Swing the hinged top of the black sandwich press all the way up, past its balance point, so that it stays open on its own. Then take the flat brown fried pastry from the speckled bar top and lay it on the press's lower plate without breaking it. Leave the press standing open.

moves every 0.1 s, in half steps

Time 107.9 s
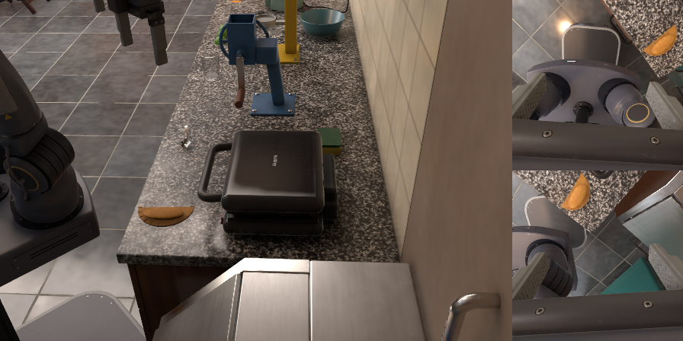C536 R443597477500600500565500424110e373569462 L399597548500600500566500425110e329570562

R497498500 L497498500
R497502500
R503510497497502503500 L497500500
R507526493493504504500
R515546489488506505500e519502485
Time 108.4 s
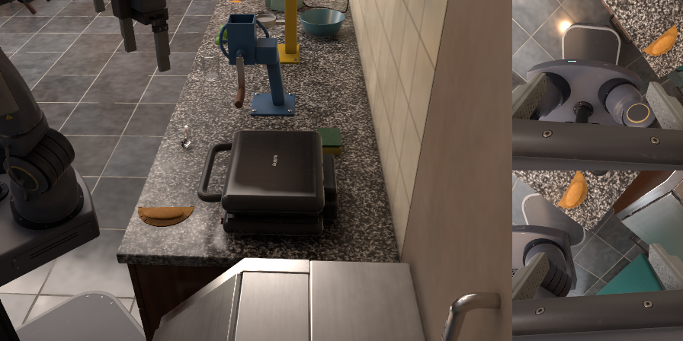C536 R444600476498600497564499423110e374569462 L399597548500600500566500425110e329570562

R520566487483508508500e529504479
R525582485476508509500e539504478
R525594485470506509500e545504481
R525608485466500504500e552506480
R523616490462494500500e557508483
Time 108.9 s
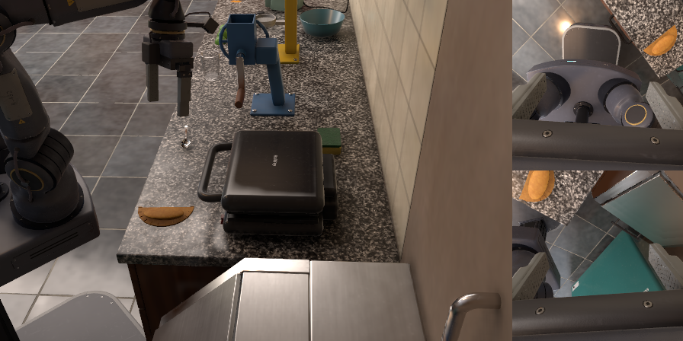C536 R452626472491595471561482423110e385571456 L399597548500600500566500425110e329570562

R520620495459488497500e564512487
R517620501459480491500
R517614509462470483500
R519602521464462473500
R524584535473458465500e566516515
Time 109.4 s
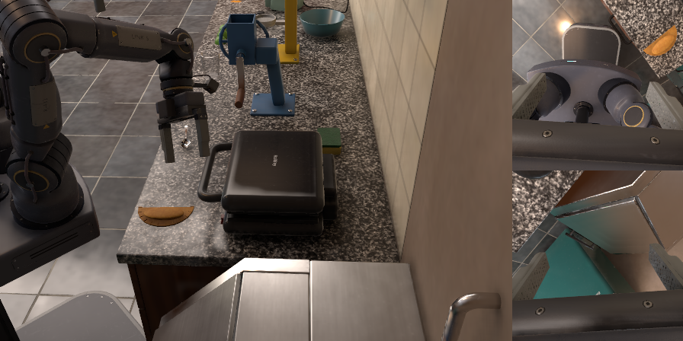C536 R457654474511580441571452448110e404575454 L399597548500600500566500425110e329570562

R526570552483452458500
R520556566495450459500
R508552577504448466500
R498548586511446471500
R484544588518448478500
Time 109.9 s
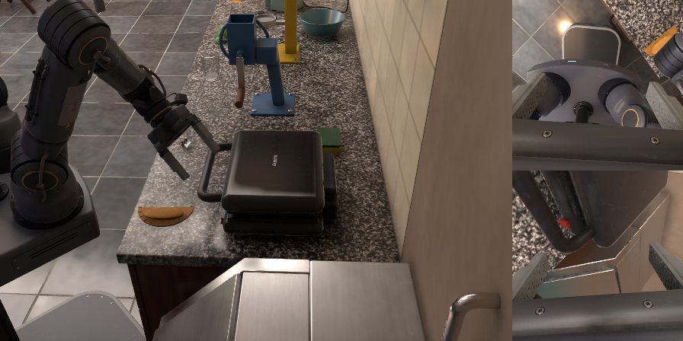C536 R461672495565564459565425485110e419579462 L399597548500600500566500425110e329570562

R473538582519454485500
R466532572517458492500
R465528559516464496500
R469520543513474499500e509504519
R475512529508484500500
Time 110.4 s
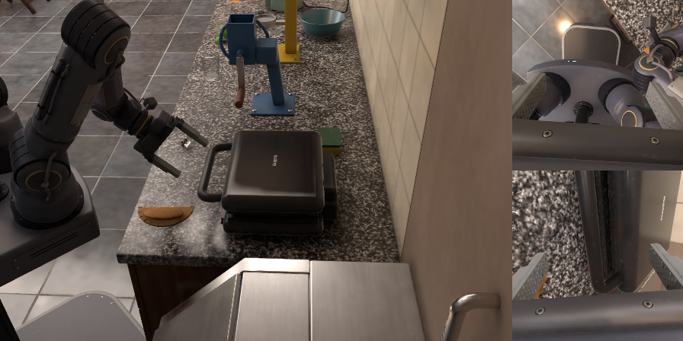C536 R453680511576564492564423495110e426582468 L399597548500600500566500425110e329570562

R485504514506492500500
hold
R499500499
hold
hold
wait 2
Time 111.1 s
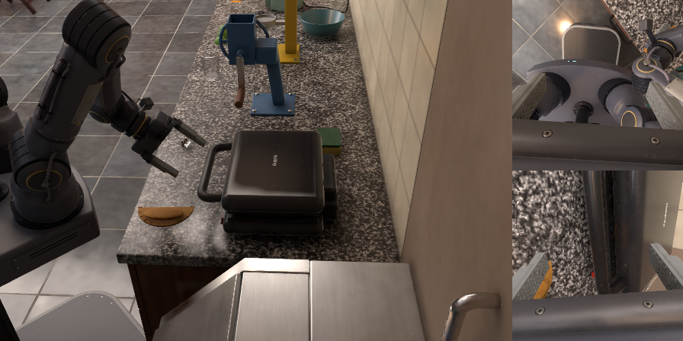C536 R452680512576564494564423495110e426582469 L399597548500600500566500425110e329570562

R497496500
hold
hold
hold
R514514498500500500493
R533530497
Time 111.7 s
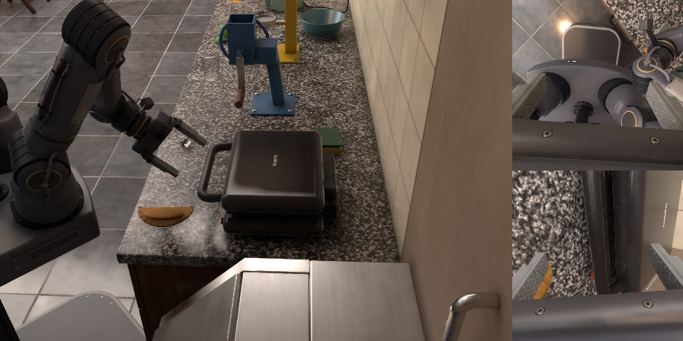C536 R453681512576564494564423495110e427583469 L398597548500600500566500425110e329570562

R545540496
R548540496
R544536495
R534530496
R519518497500500500493
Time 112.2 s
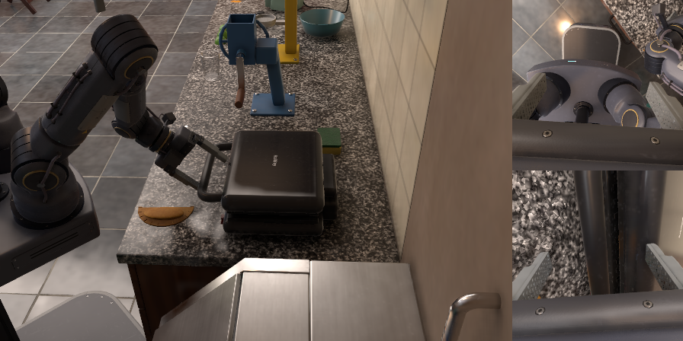C536 R464691511576564494564424495103e437591471 L399597548500600500566500425110e329570562

R506506500
R500510500498500504493
hold
R497512500500500506493
hold
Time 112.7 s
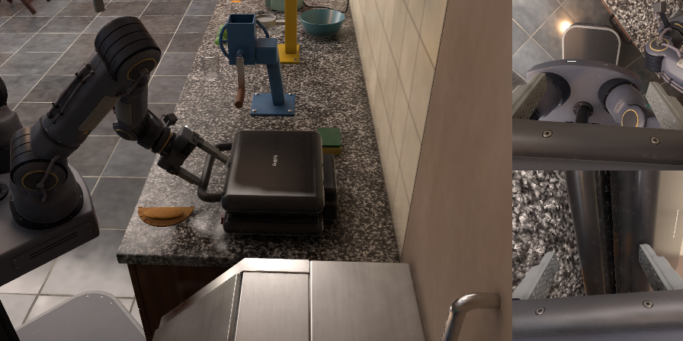C536 R466691511579562494561421495086e438592472 L398597548500600500566500425110e329570562

R501510499500498508493
R499500499
R497498500500500503493
hold
R497498500500500500493
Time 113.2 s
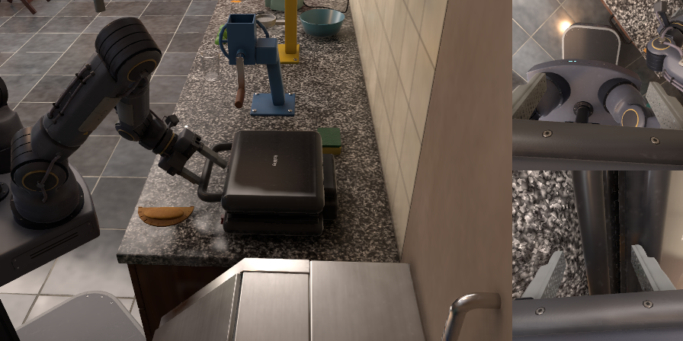C536 R466692511576564494564423495072e438592471 L399597548500600500566500425110e329570562

hold
R496498498500500500493
hold
R497498500500500500493
hold
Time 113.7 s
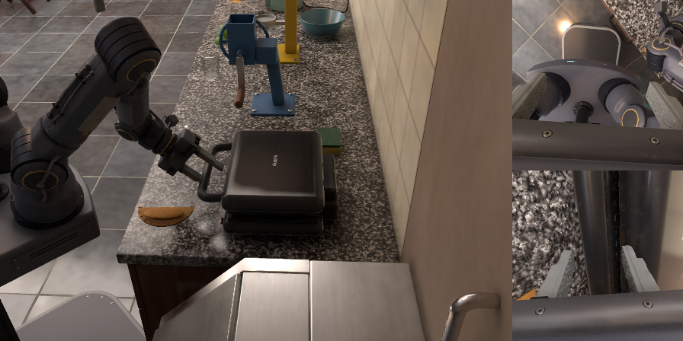C536 R466692511576564495564424495051e437591470 L399597548500600500566500425110e329570562

R497498500500500500493
hold
R497498500500500500493
hold
R499500501500500500493
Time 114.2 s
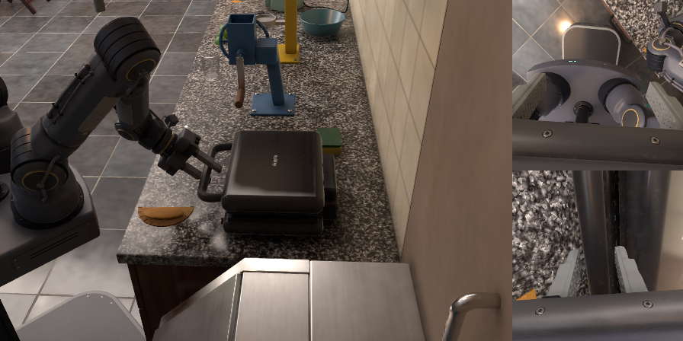C536 R466692511576565495564424495037e437591470 L399597548500600500566500425110e329570562

hold
R497498500499500499493
hold
R497498500500500500493
hold
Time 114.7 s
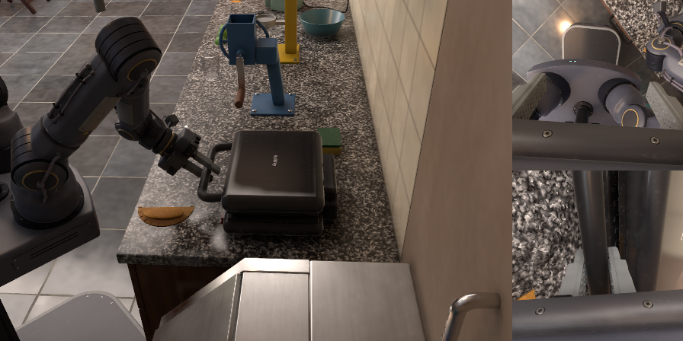C536 R466692511576564494564423496022e437592471 L399597548500600500566500425110e329570562

R497500500500500500493
R497500500500500500504
hold
hold
hold
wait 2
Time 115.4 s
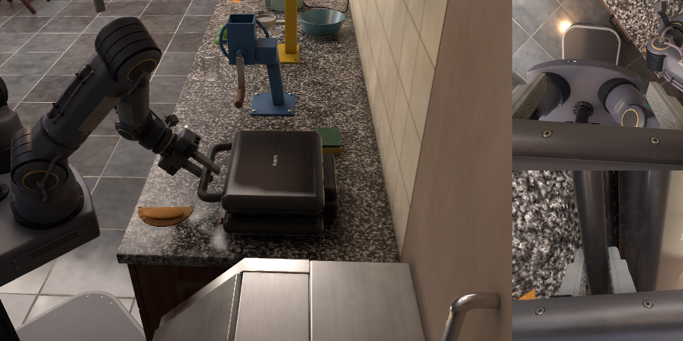C536 R466692511576564494564423496022e437592471 L399597548500600500566500425110e329570562

hold
R499480499501500499500
R500458500
R507432499500500494500
R513416499
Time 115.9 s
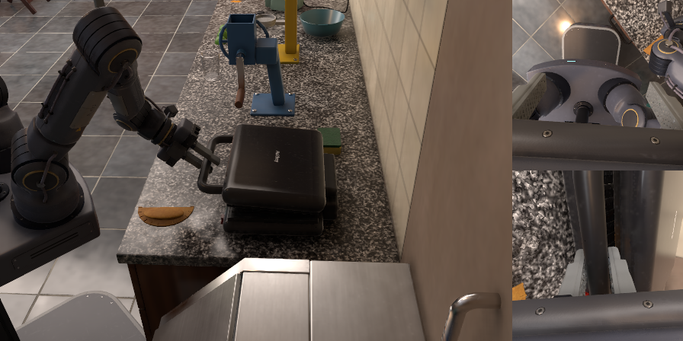C536 R467683511577564495564423496022e430586467 L399597548500600500566500425110e329570562

R523400498500502492500
R533394497500502489500
R543394496500500489500
R553394495500500492500
R561398495500502492500
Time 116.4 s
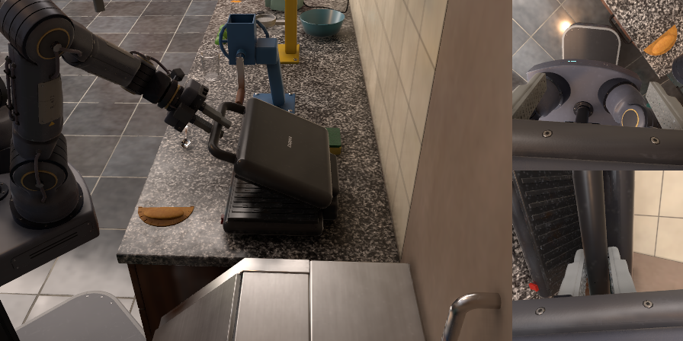C536 R476657510580560495560420496022e406575457 L398597548500600500566500425110e329570562

R565404494499502490500
R574408495499502490500
R579414495500500492500
R584420494500500492500
R588428492499500490500
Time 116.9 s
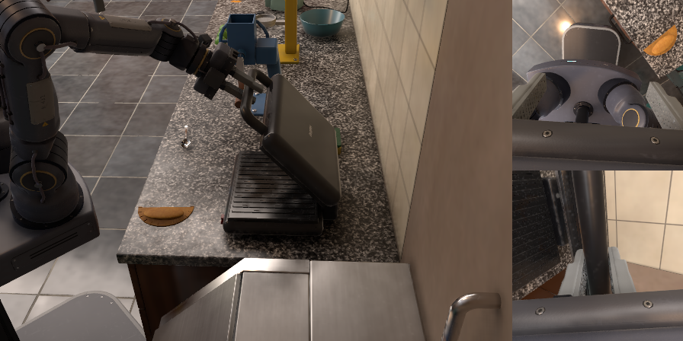C536 R497635509583555494555416496022e402574455 L399597548500600500566500425110e329570562

R591436492499502490500
R597442493499500490500
R599450493500500492500
R601456491500500492500
R599466493499500490500e565528511
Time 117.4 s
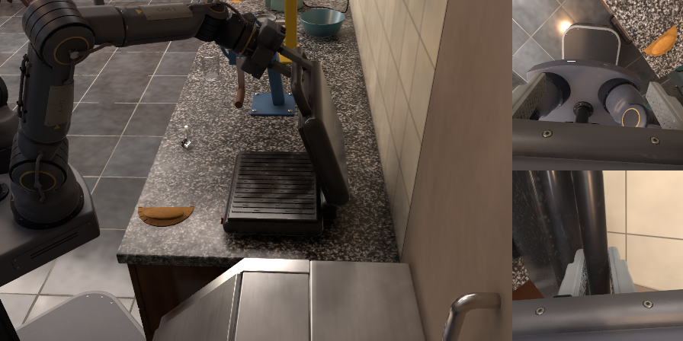C536 R521623507586550494550414496022e414578458 L399597548500600500566500425110e329570562

R601474491499500490500
R601484491499500493500
R598490491499500493500
R585496492499500493500
R571500494499500493500
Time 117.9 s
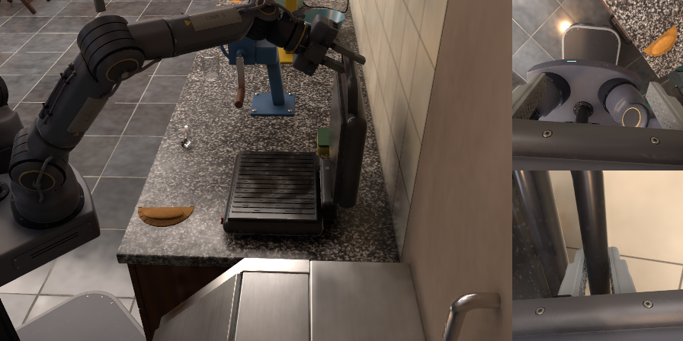C536 R550620505589545493545411496022e432588463 L399597548500600500566500425110e329570562

R550502495499500493500
R533502497500498494515
R514500498
R501498499499500499500
hold
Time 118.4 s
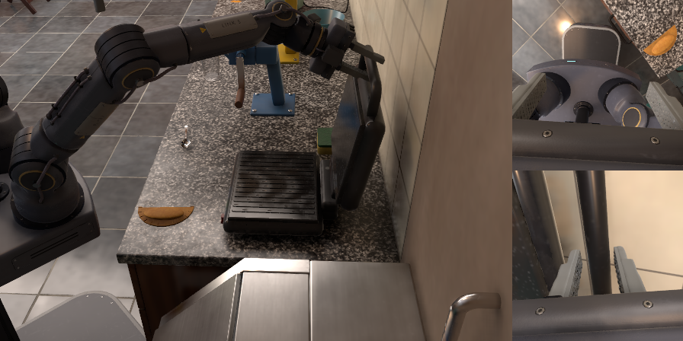C536 R557621504590543493543410497037e438593465 L399597548500600500566500425110e328570562

hold
hold
hold
hold
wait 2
R496496501
